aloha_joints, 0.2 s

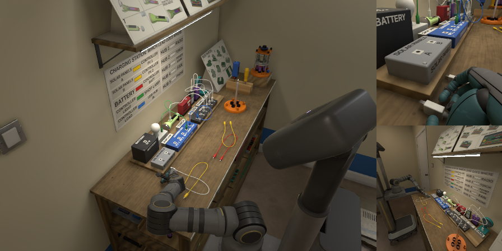R joints -33 82 -60 112 163 25 -29, 520 -242 6, 68 0 -73, -1 -100 0, 13, tips 14 21 91, 14 57 91, 5 36 62. Torso joints 571. Base. Camera 5 508 1002, 36 -72 -60, -89 -45 0
[-0.578, 1.423, -1.052, 1.962, 2.853, 0.445, -0.512, 0.17, 0.014, 0.021, 0.091, 0.014, 0.057, 0.091, 0.005, 0.036, 0.062, 0.571, 0.000, 0.000, 0.000]

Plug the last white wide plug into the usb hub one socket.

[-0.583, 1.492, -1.047, 1.932, 2.883, 0.450, -0.477, 0.17, 0.014, 0.021, 0.091, 0.014, 0.057, 0.091, 0.005, 0.036, 0.063, 0.580, 0.000, 0.000, 0.000]
